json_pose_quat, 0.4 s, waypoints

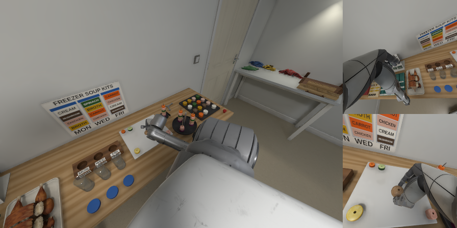R 512 -428 103, 20 22 -96, 75 -66 0, 21, tips 14 24 134, 16 75 135, 7 48 71, -11 45 63. L 472 119 636, 0 0 -100, -100 0 0, 104, tips 9 10 133, 25 -112 135, 6 -113 135, -11 -113 131. Base. Head -59 43. Camera 97 -72 764, 37 -63 -68, -86 -51 0
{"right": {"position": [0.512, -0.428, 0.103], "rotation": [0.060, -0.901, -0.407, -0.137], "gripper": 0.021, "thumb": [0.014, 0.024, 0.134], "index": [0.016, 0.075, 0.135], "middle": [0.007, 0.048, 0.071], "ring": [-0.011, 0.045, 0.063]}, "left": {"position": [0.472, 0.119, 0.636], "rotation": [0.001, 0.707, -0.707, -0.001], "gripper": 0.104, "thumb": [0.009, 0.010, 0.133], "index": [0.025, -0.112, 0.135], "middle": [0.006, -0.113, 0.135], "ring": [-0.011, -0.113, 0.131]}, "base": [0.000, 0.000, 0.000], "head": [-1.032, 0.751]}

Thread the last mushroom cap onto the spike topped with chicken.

{"right": {"position": [0.455, -0.496, 0.141], "rotation": [0.053, -0.921, -0.361, -0.136], "gripper": 0.006, "thumb": [0.014, 0.036, 0.132], "index": [0.018, 0.064, 0.133], "middle": [0.007, 0.049, 0.068], "ring": [-0.011, 0.046, 0.061]}, "left": {"position": [0.473, 0.119, 0.636]}}
